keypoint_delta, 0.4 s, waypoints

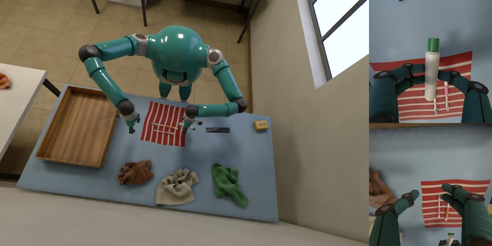R -200 966 364, 0 100 1, 12 -1 99, 45, tips 0 -32 145, 12 30 146, -12 30 146. L 120 1048 399, 0 100 0, -32 -1 -95, 17, tips 0 19 129, 12 -15 130, -12 -15 130. Base. Camera 1117, 9 92 38, 99 -10 0

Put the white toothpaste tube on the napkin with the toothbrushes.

R500499500501500504500500495t500500500i500500500m500500500 L387507498509500513491500487t500496497i500504498m500504498
